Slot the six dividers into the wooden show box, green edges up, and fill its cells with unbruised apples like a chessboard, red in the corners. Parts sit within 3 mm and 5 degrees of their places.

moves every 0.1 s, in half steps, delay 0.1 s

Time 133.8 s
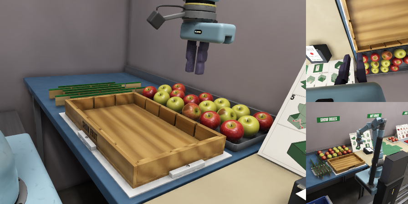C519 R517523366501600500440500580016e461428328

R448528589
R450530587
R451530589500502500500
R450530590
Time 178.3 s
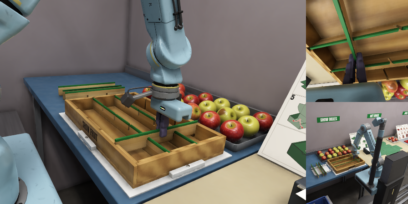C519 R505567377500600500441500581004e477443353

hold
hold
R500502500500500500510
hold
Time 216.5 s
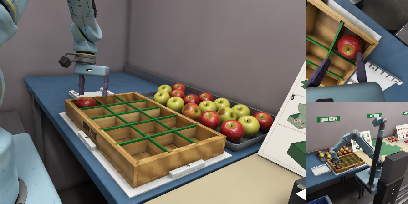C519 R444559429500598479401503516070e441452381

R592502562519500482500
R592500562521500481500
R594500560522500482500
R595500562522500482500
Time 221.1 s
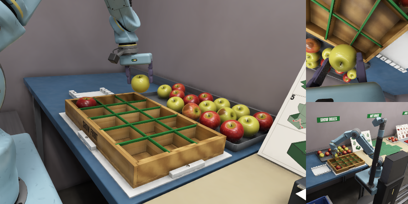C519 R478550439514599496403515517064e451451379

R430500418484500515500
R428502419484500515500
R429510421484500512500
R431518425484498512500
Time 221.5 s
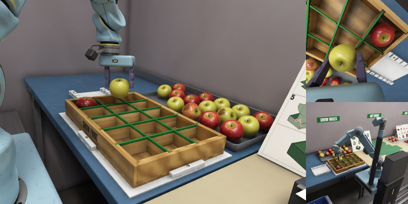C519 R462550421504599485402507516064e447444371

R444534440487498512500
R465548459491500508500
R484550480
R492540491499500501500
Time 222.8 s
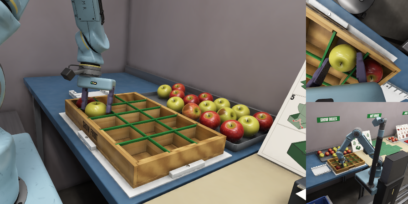C519 R450565407496597475401500515064e446447376

R500510500
hold
R500502500
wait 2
R500500500
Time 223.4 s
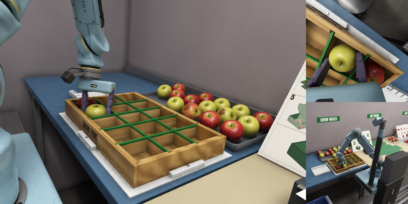C519 R450567408496597475401500515064e446449377

hold
hold
R501500501
R501500501500500500510
R500500500500500500504
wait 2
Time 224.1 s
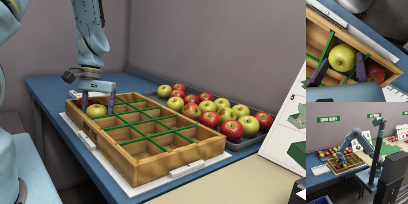C519 R450567408496597475401500515068e446449377

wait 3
R499494499
R499476499
R503462503
R524468526504500496500
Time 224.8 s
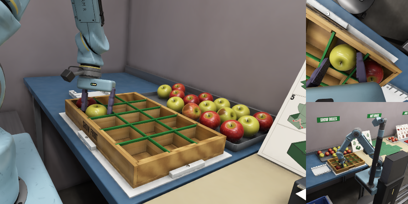C519 R449565407496597475401500515068e446447375

R549484553509500492504
R565496570513500488500
R572500575516500488500
R575500578517500487500
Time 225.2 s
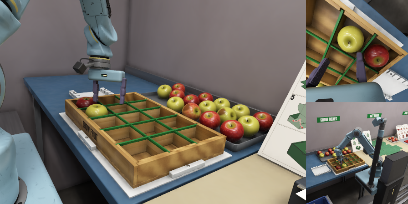C519 R458560417501598481401504515072e448448376

R576500579517500487500
R575500578517500487500
R575502578517500487500
R575502578517500487500
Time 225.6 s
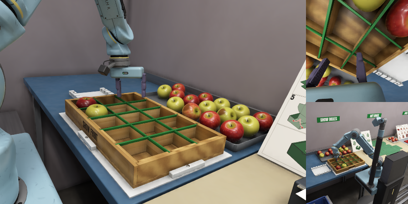C519 R472560432509599491402511516072e452453381

R573500579516500488500
R576498579517500487500
R576500579517500487500
R573500579517500487500
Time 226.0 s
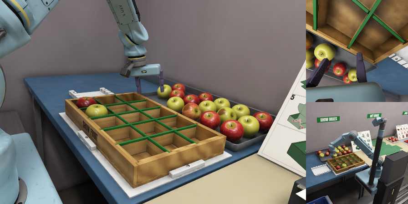C519 R491560451520598505403519518072e457462387

R572502578517500487500
R564502569516500488500
R553502557513500491500
R542504545509500492500
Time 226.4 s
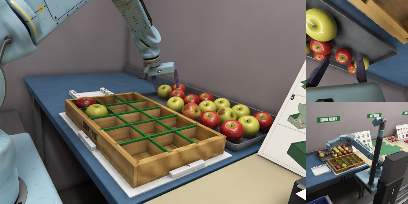C519 R506560467529594516405526520072e462473393

R531506534506500495500
R516504518
hold
hold
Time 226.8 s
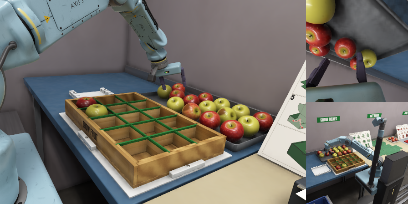C519 R513561474533592520407528522072e465481396

hold
hold
R504518504
R510536507
R515546510
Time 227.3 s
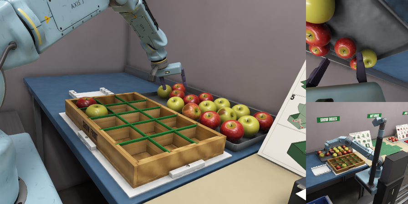C519 R513562475533592521407528522072e465482396

R517538509
R513528505
R510516502
hold
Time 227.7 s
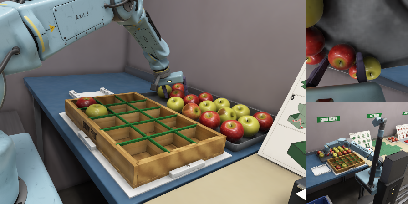C519 R516571476532592520407528522072e468490399

hold
R499500501500500500490
hold
hold
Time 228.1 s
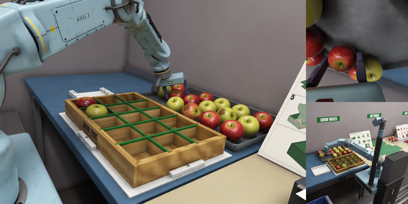C519 R517571477533592521407528522069e468490399

hold
hold
R499500499500500500496
hold
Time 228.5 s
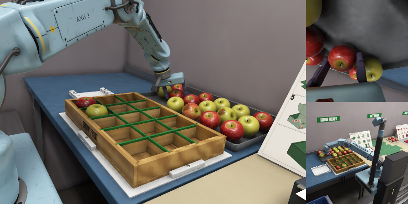C519 R517571477533592521407528522065e468490399

hold
hold
R501480501
R500458500
R495428488496500504500
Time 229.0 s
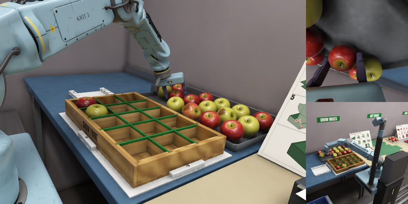C519 R517570477533592520407528522064e468490399

R484414474493500507500
R468426451490500510500
R450450429488500511500
R444476416487500509500
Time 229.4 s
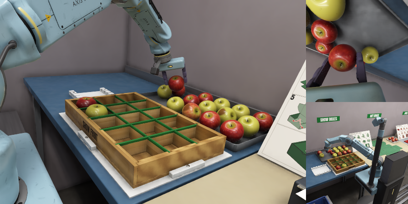C519 R513554471528595516405525521064e467477393

R443492411487500509500
R443500409488500511500
R441502407487500512500
R441502407485500511500
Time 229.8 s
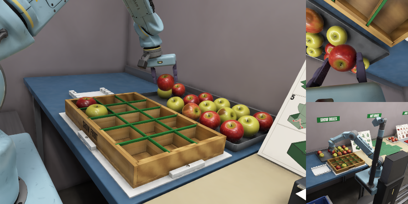C519 R501551452521597508404519519064e461460384

R438502407487500509500
R440500406488500511500
R443500409488500511500
R443500409485498511500
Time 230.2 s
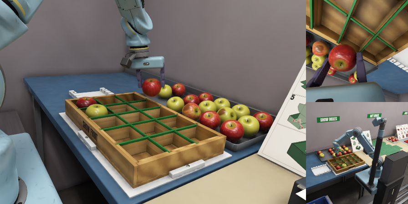C519 R488551432513599499402513517064e457449374

R441500410485500511500
R440500409487500509500
R441500410488500511500
R443506409487500512500
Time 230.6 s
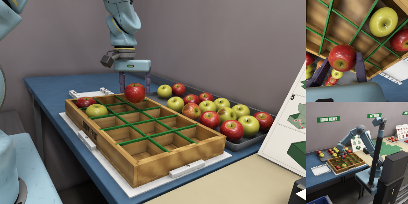C519 R476551412506599490402508516064e453441365

R447514413488500511500
R455530430488500508500
R468544451491500505500
R483548472
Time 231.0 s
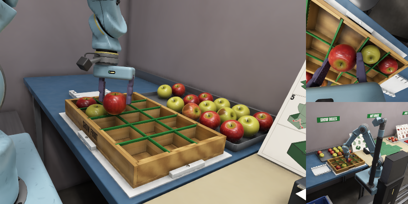C519 R465553396499598483401502516064e452437360

R492540488499500501500
R497524497
hold
hold
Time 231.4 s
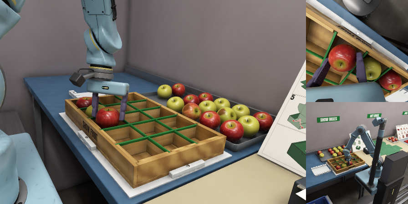C519 R462563391497598479401500515064e453441365

hold
hold
R501506501
R501514501
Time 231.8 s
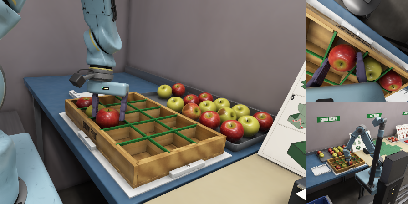C519 R462563391497598479401500515064e453441365

R501516501
R500514500
R500510500
R500506500
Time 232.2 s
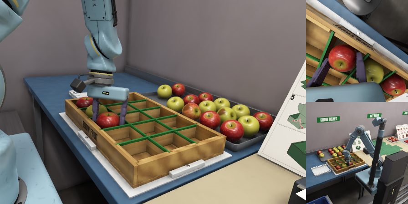C519 R462566391497598479401500515064e454443368

hold
hold
R500502500500500500510
R500502500500500500504
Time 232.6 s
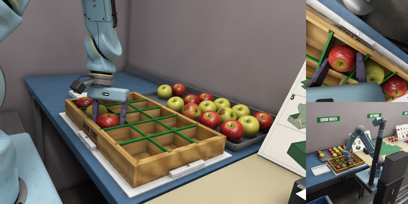C519 R462567391497598479401500515065e454443368

hold
hold
hold
hold
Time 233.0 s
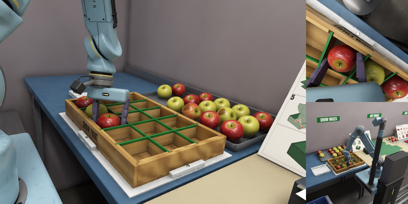C519 R462567391497598479401500515068e454443368

hold
hold
hold
R500496500
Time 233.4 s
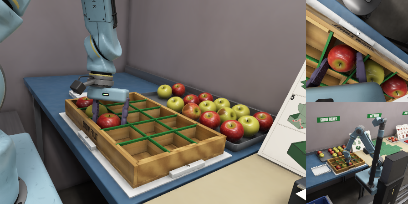C519 R462567391497598479401500515068e454443368

R500492500
R500476500
R504462504501500499500
R524468529506500495500
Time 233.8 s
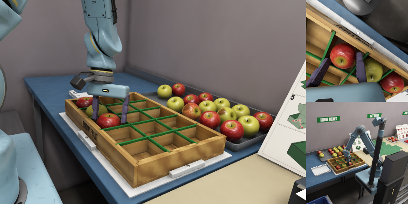C519 R462564391497598479401500515068e454442366

R547484557510500490504e495504507
R562496576513500488500
R568500582516500485500
R575500586518500484500
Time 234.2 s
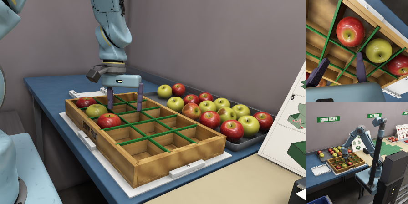C519 R472560404505599488401507516072e453442366

R573500585518500484500
R573500588519502482500
R573502588516502482500
R573502588516500482500
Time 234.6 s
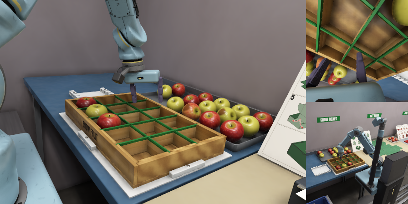C519 R488560422517599500403516518072e456448373

R573500585518500484500
R565500576516500485500
R556504566515500486500
R542506551510500490500
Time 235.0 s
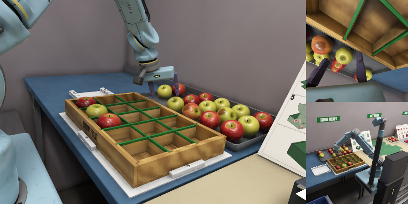C519 R503560440528595511405525520072e459456381

R531506537507500493500
R519506521
hold
hold
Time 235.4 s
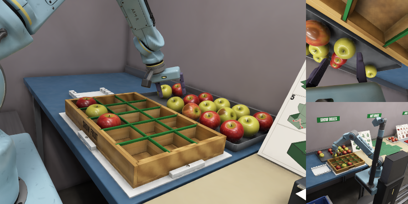C519 R509561447532594515406528521072e461461385

hold
hold
R504514502
R510530505500502500500
R515542508
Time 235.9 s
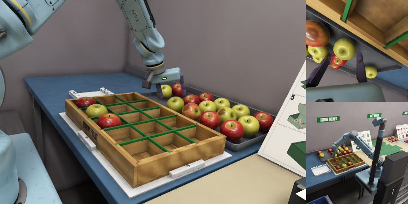C519 R509563447532594515406528521072e461462385

R517540506
R511528503
R507514502
R503506500
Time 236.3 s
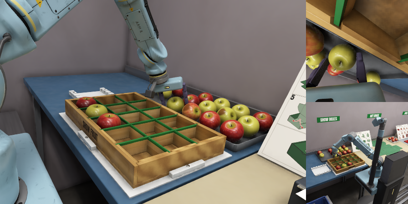C519 R512570448532594515407528522072e464468389

hold
hold
R500498500500500500490
hold
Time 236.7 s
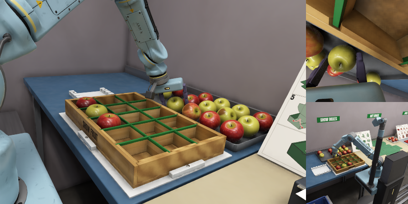C519 R512571448532594515407528522072e464468389

hold
hold
hold
R500500500500500500496
hold
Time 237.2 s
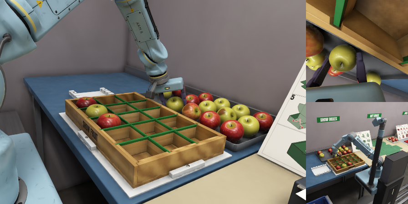C519 R512571448532594515407528522065e464468389

hold
R500480500
R499454499
R492426486496500504500
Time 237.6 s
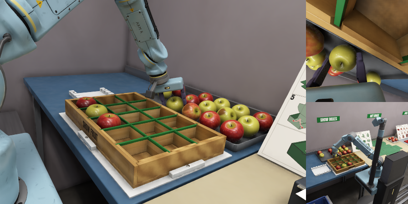C519 R512570448532594515407528522064e464468389

R483412470490500510500
R471428442487500512500
R456454418484498512500
R450480405484498512500
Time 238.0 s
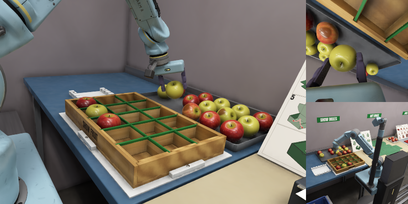C519 R509553441527596510405524521064e463456379

R450494402485500514500
R447500399484500515500
R446500400483500513500
R446500400484500512500
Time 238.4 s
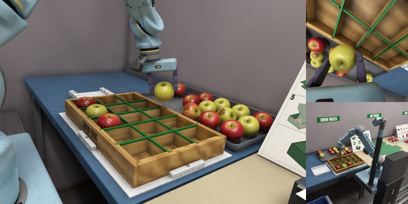C519 R498551420517599499403517518064e460445368

R449502398485500514500
R449500398484500515500
R449500400483500513500
R447504402484500512500
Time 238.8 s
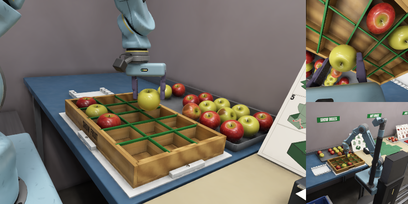C519 R487551398507599488402509516064e457438359

R449512403485500514500
R458530419487500512500
R471544442488500508500
R484548468
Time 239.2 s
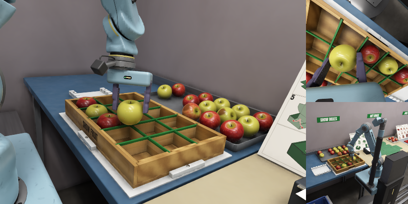C519 R476554378498597477401501516064e456435353

R492542486
R497526497
hold
hold
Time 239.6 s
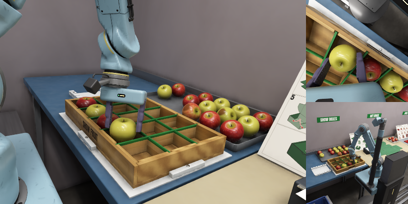C519 R474563374496597474401500515064e459439359

hold
hold
R500508497
R500516497
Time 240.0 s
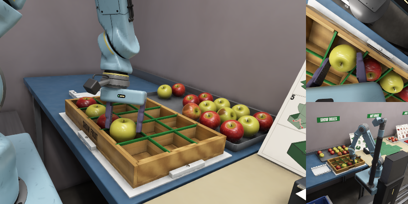C519 R474563374497597475401501515064e459439359

R501516499
R501512499
R500510500
hold
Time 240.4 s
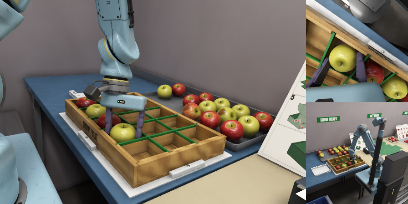C519 R474567373496597474401500516064e461441362

R501502501
hold
hold
R500500500
R501500501
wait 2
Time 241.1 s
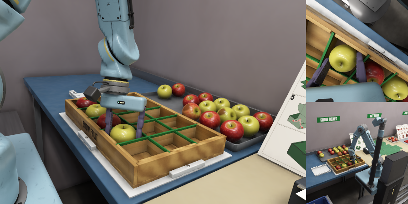C519 R474567374496597474401501516064e461441362

hold
R500500500500500500510
R500500500500500500504
hold
hold
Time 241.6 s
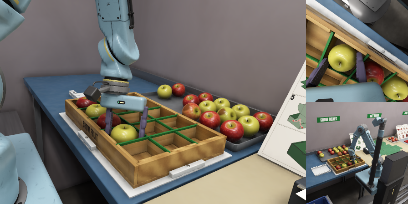C519 R474567374496597474401501515070e461441362

hold
hold
hold
hold
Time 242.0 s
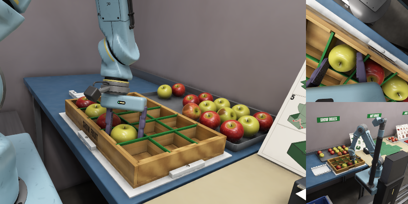C519 R474567374496597474401501516068e461441362

hold
hold
hold
hold
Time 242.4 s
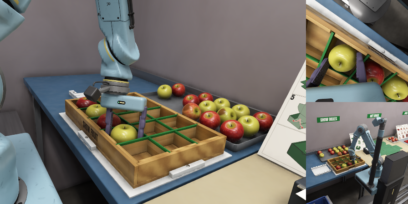C519 R474567374496597474401501516068e461441362

R499494499
R499476499
R504460502
R533460513506500497500
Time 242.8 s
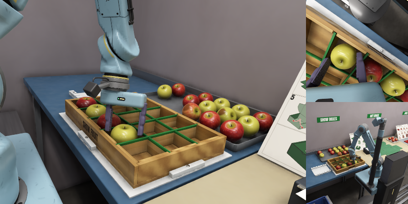C519 R474563374497597474401501516068e460440360

R566472524512500492504
R592486529515500486500
R605496534518500484500
R610500537519500482500
